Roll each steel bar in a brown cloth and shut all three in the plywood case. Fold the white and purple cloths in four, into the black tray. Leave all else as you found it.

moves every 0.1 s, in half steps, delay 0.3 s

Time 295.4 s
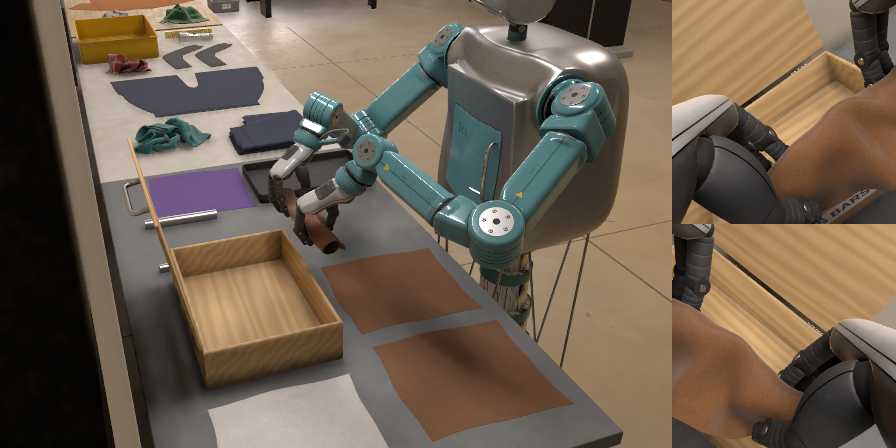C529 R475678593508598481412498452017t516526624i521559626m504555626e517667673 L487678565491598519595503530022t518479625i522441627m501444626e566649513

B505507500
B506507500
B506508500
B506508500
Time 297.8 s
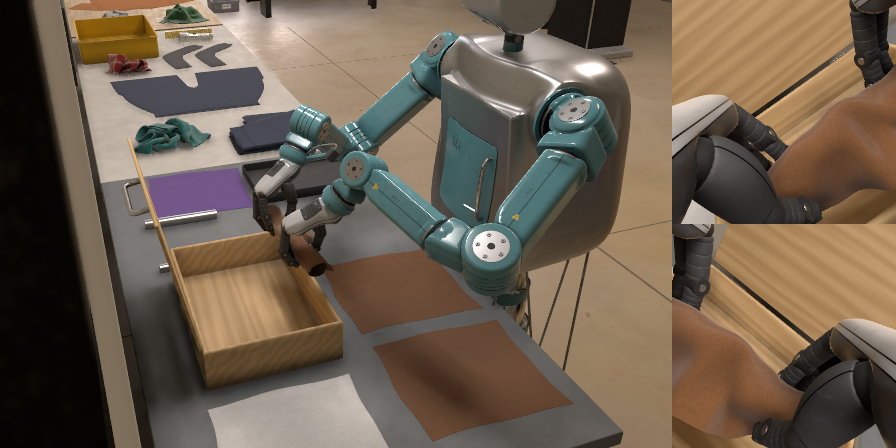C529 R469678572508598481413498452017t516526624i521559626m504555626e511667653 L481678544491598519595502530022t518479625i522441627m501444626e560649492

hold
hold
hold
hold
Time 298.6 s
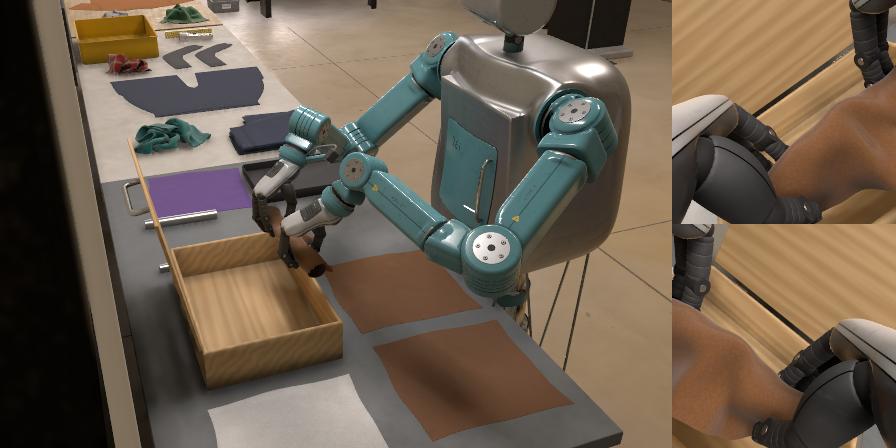C529 R469678572508598481413498452017t516526624i521559626m504555626e511667652 L481678544491598519595503530022t518479625i522441627m501444626e560649492

R451500482495504511500 L448500480495504511500
R453500482495504511500 L448500480495504511500
R455500483495504511500 L451500482495504511500
R456502486495504511500 L453502482495504513500
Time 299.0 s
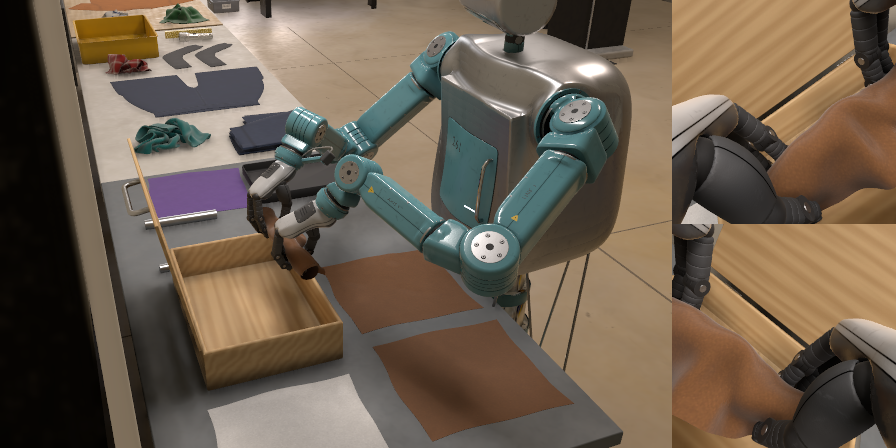C529 R465678570505598480412495452017t516526624i521559626m504555626e510666651 L477678542489598518596506529022t518479625i522441627m501444626e559649492

R456504486495504513500 L453504482495504513500
R457504484495504513500 L453506482495504513500
R457510484495502513500 L453510482495504513500
R456518486495502513500 L453518482495504513500e490500513
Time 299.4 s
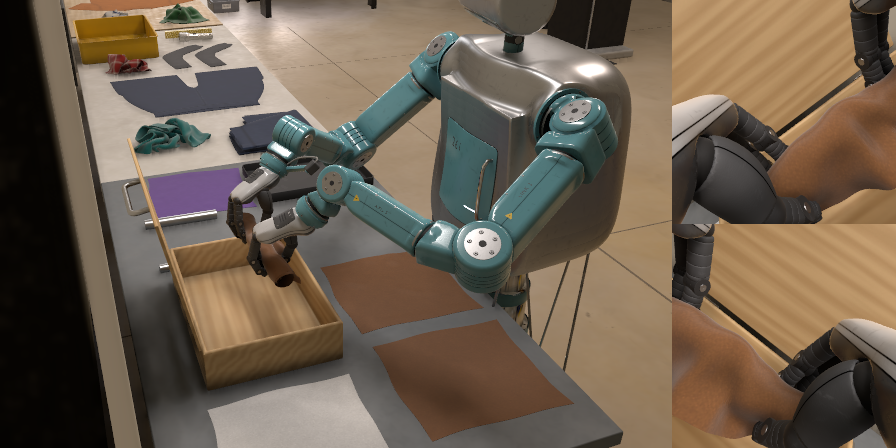C529 R454680566497597476412486455017t516526624i521559626m504555626e509665648 L466679538482597515596514526022t518479625i522441627m501444626e557648495

R454528485495502513500 L452528484494502515500e489504517
R453534482496502514500 L451536482496502516500
R457542484496502514500m501485492 L455544483496502514500
R462544486494502515500 L460546486494502515500
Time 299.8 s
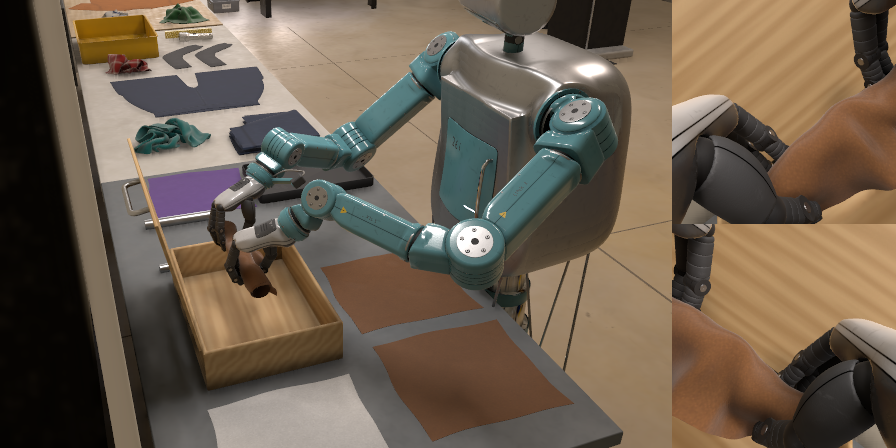C529 R443684562487595472413475458017t516525624i521559626m504555626e509664645 L454683534473595512594524523022t518479625i522441627m501444626e554649499

R473544491494502515500 L470544489494502515500
R481542494495502513500 L481544494495502513500
R491538496 L491540496496502509500
R496536498498500504500 L496540498
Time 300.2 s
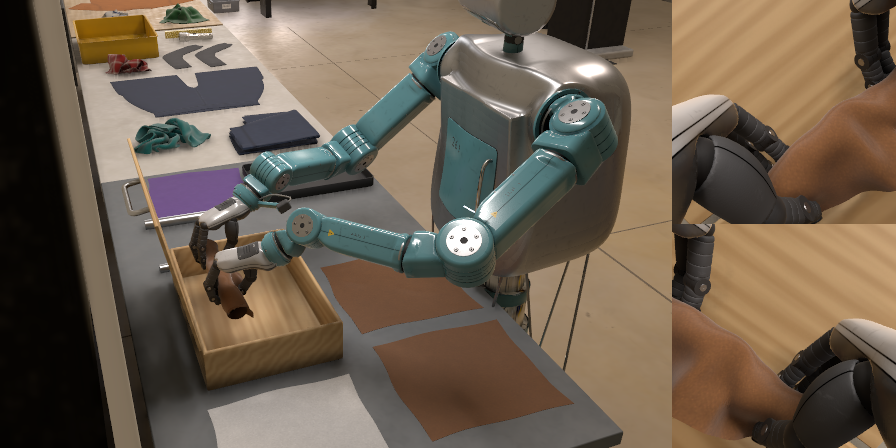C529 R434692559478593470415467460016t516525624i520559626m502554626e510665641 L445692531464593509592533521022t518479625i522441627m501444626e552652503

R498532499 L498534499
R499528502 L502530501
R501520503 L504524502
R506516502 L504518502
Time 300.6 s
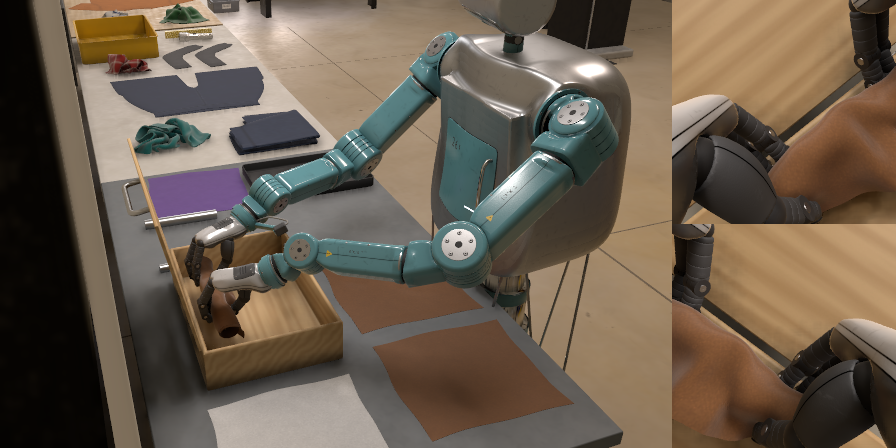C529 R431701558473590467417461461016t516525624i520558626m502554626e512667639 L441701529459591507590539519022t518479625i522441627m501444626e552656508

R507512503 L508514501
R509510504 L510512502
R511508505t503539484 L512508503
R513506505 L516506504
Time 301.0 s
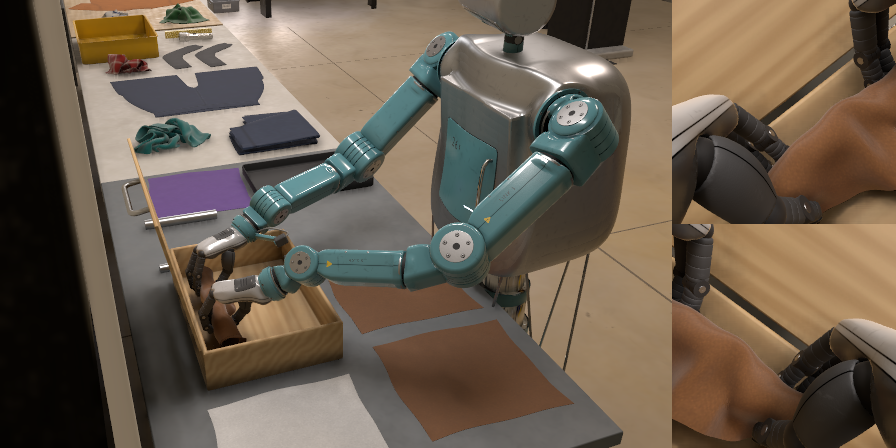C529 R432708558472590467417460461016t516525624i520558626m502554626e514668637 L442707530459591507590539519022t518479625i522441627m501444626e552658511

R517504507 L519504506
R518502508 L517502505500500500500
R511498505 L511498505
hold
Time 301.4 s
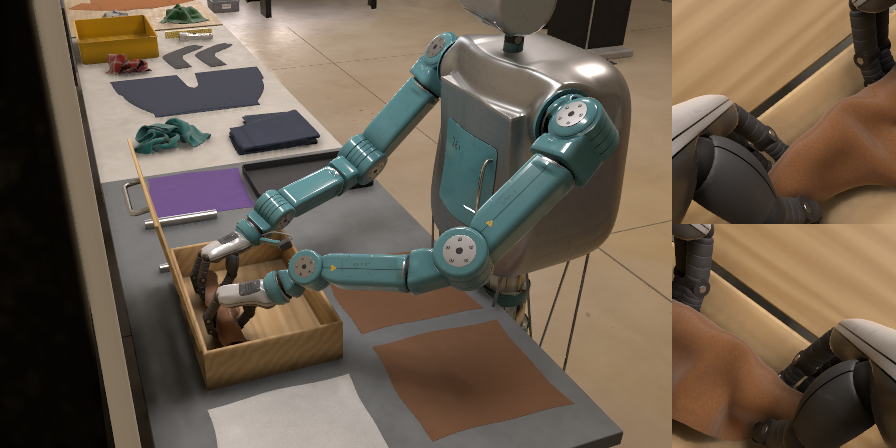C529 R433710559472590467417460461016t516525624i520558626m502554626e515669638 L444709530459591507590539519022t519479625i522441627m501444626e554660511

hold
hold
Rt502533489i499477490m503488494 Lt500462487i497524489m503513494
Rt502527492i499481492m503490495 Lt499468491i497520492m503511496
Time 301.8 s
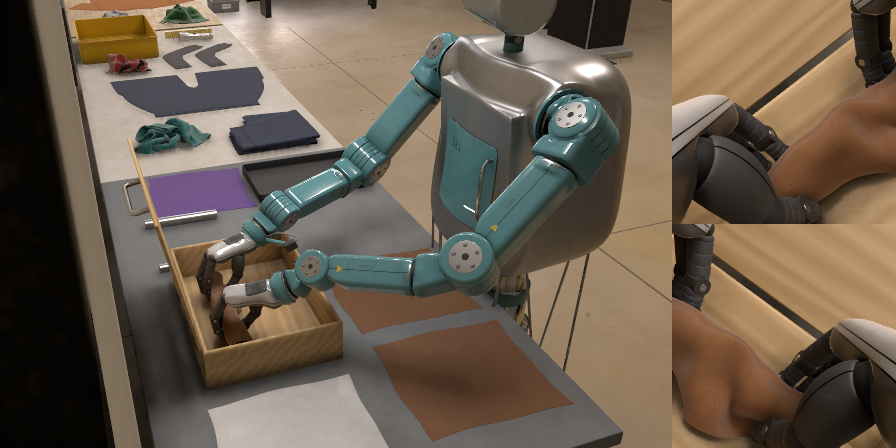C529 R436711560472590467417460461016t516525624i520558626m502554626e517671640 L446710531459591507590539519022t518479625i522441627m501444626e556662510

R500498500t501525493i499483494m502492496 L500500500t499470492i498518493m502510496
Rt500519496i500491496m500498497 Lt498477495i499510496m502504497
Rt499511499i501500499m500505499 Lt498486498i501501498m501497498
Rt499508500i501503499m500507499 Lt497489499i500498499m501495499
Rt499508499m500506499 Lt497488499i500499499m501496499
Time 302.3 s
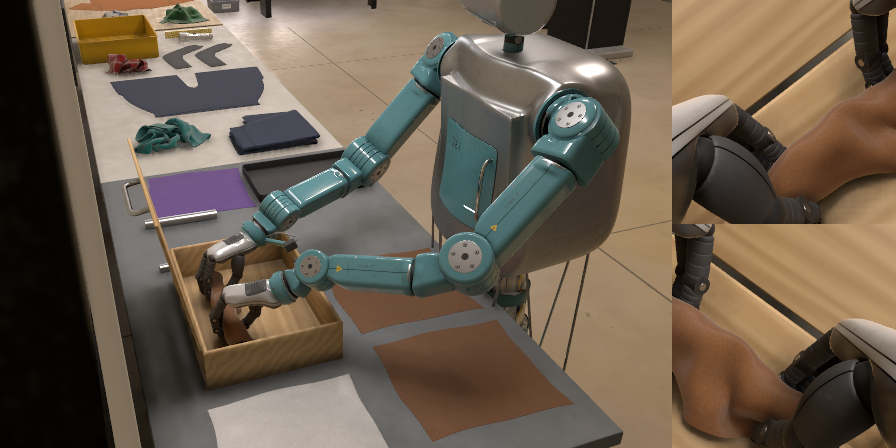C529 R436711560472590467417460461017t516525624i520558626m504554626e517671640 L446710531459591507590539519022t518479625i520441627m503443627e556662510

Rt499509499i500499499 Lt497488499
Rt499506499i500502499m500506500 Lt497491498i500499498m501496499
Rt499506498m500505499
Rt499506498i499500499 Lt497492497i500502498m501498499
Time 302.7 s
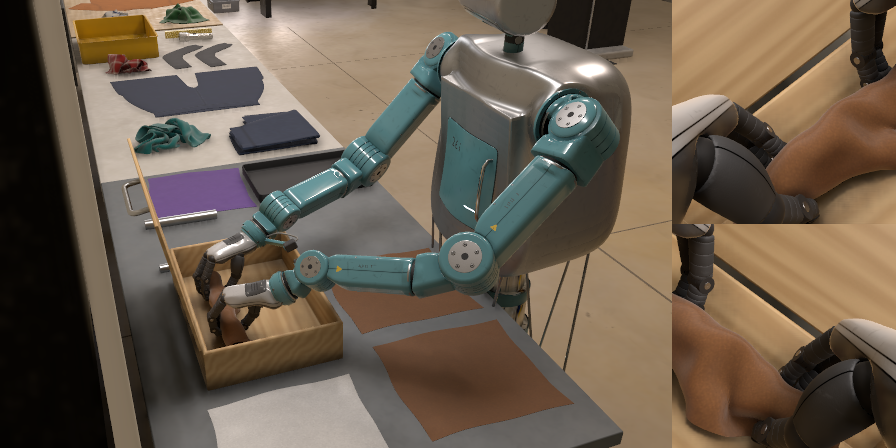C529 R436711560472590467417460461023t516526625i522565626m504563625e517671640 L446710531459591507590539519025t517475626i521435626m504437626e556662510

Ri499497499
R502500501t500504498i499499499m500501500 Lt499495497i499503499m500498499
Rt500504498 L502498501
Rt500501498i500501499m501503501 Lt499497498i500501499m500496499
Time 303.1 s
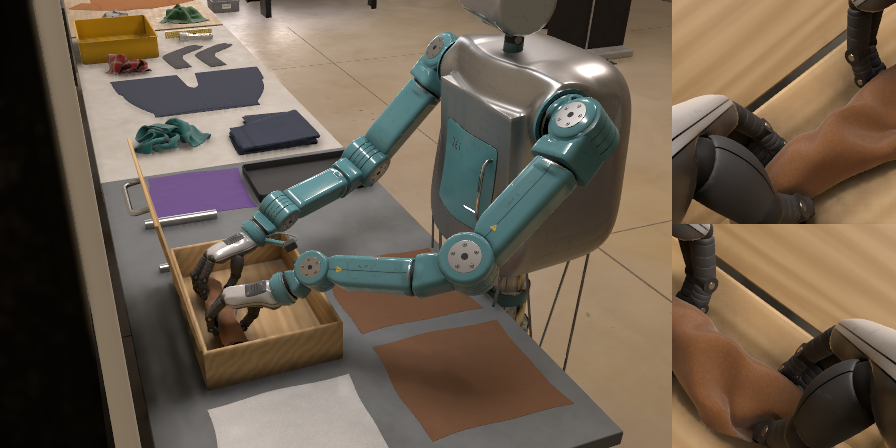C529 R436710560472590467417460461027t515526625i521568626m504568625e517671640 L446710531459591507590539519027t515473625i521431625m505432625e556662510

Rt500499499m500501501 Lt500498498m500498500
Rt500495500i500504500m500503501 Lt500502499i500498499m499498501
R500500500t500494501 L500498500t500503500i500497500
Rt501493502i500504501m500504500 Lt501506501i500495501m500497501
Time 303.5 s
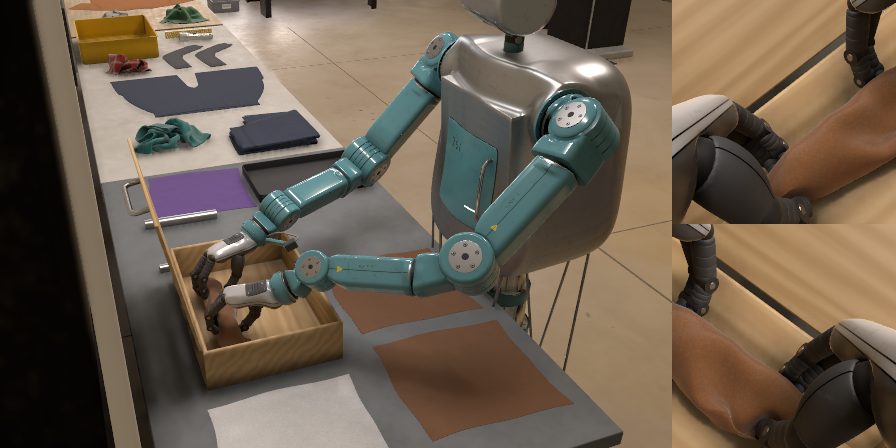C529 R436710560472590467417460461026t515528623i521569625m504570625e517671640 L446710531459591507590539519028t514473623i521431625m505430624e556662510

R500498500t501495501 Lt501506501e498494495
L501500498t501505501m500498500
Rt500498500
R500498500t500497500i500503500m500502500 L500498500t501504501i500498500m500497500
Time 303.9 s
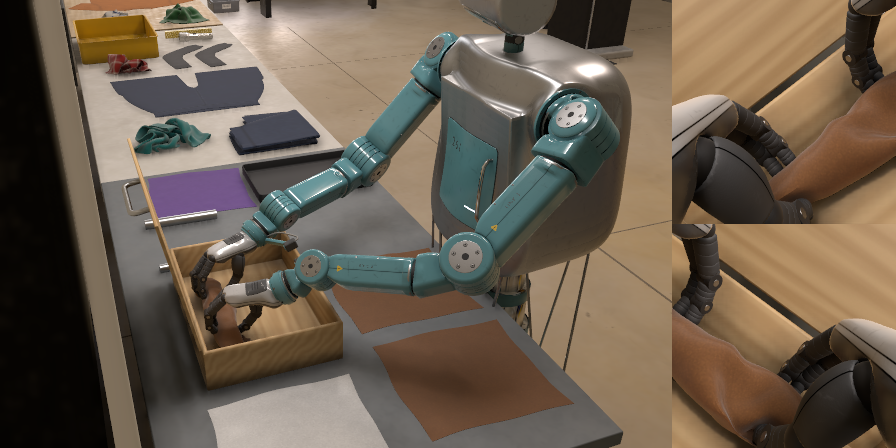C529 R436710560472590467417460461037t515521624i521573625m504574626e517671640 L446710531459591507590539519036t514477623i521427625m504427625e556661510

Rt500497500
R501494503 L500494500i500498500m500498500
R501490503 L503490499
R503482503 L505482498
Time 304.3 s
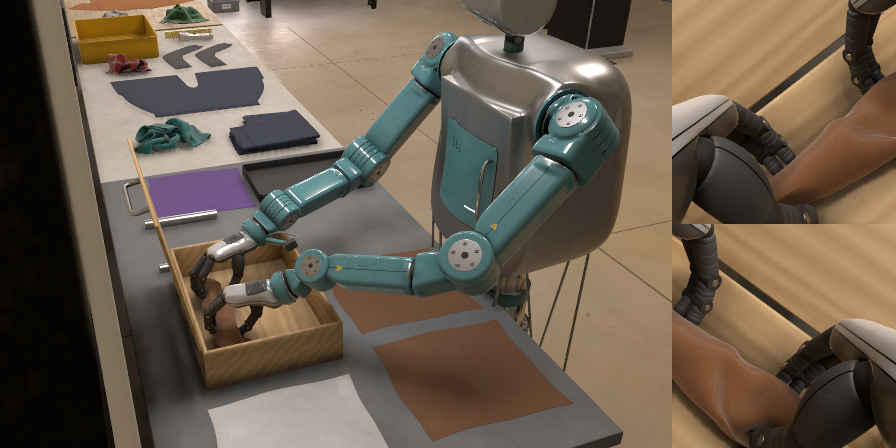C529 R436710560472590467417460461041t515519624i521575626m504575626e517671640 L446710531459591507590539519042t515481624i521425625m504425625e556661509

R507472505e493498517 L507472499
R508462508 L509462499
R509456510 L513456499
R511452511 L514452497
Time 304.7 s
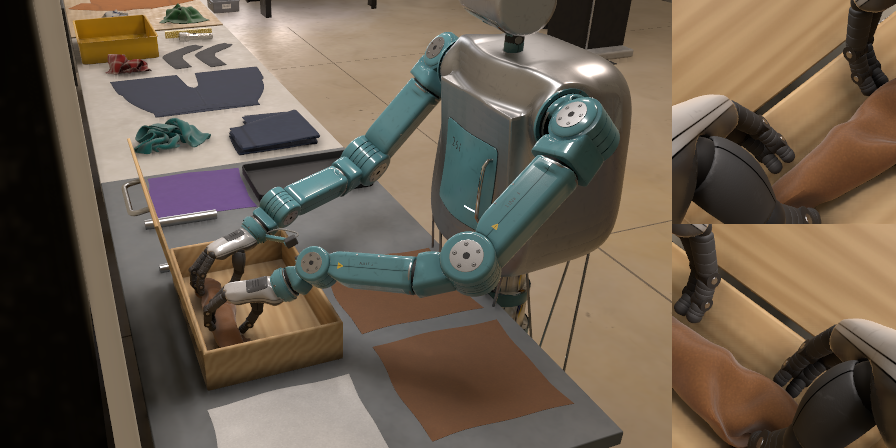C529 R436708560472590467417460461045t515517624i521577626m504577626e517671641 L447708531459591507590539519046t515484625i521423625m504423625e556661508

R511448511 L515448495
R508458508 L512458498
R502480505 L506480500
R499496502
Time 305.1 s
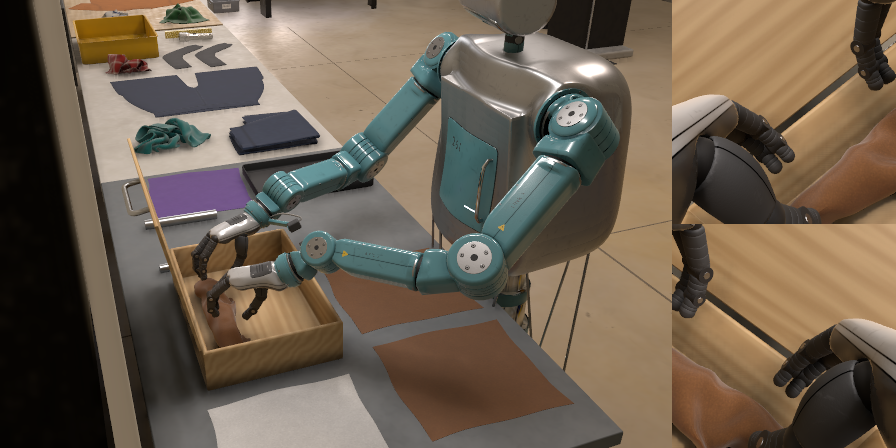C529 R438699562472590467417460461045t515517624i521577626m504577626e516671646 L449698531458591507590540519046t515484625i521423625m504423625e558659503

hold
hold
R502482510506496500500 L510482498498500495500
R504464521515492500500 L519464497498500488500
